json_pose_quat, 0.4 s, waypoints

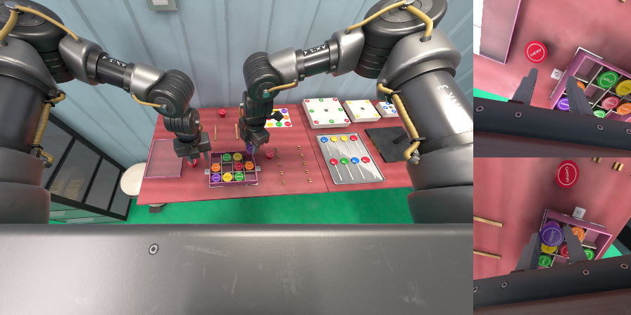R 461 -56 91, 1 0 -100, -83 -55 0, 36. L 416 142 74, 0 0 -100, 26 -97 0, 45. Base. Head 0 60. Camera 117 1 597, 50 0 -86, 0 -100 0
{"right": {"position": [0.461, -0.056, 0.091], "rotation": [0.000, 0.881, -0.474, 0.004], "gripper": 0.036}, "left": {"position": [0.416, 0.142, 0.074], "rotation": [0.002, 0.991, 0.131, -0.002], "gripper": 0.045}, "base": [0.000, 0.000, 0.000], "head": [-0.001, 1.041]}

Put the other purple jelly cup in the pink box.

{"right": {"position": [0.453, -0.047, 0.088], "rotation": [0.000, 0.882, -0.471, 0.002]}, "left": {"position": [0.429, 0.181, 0.065], "rotation": [0.001, 0.992, 0.122, -0.001]}}
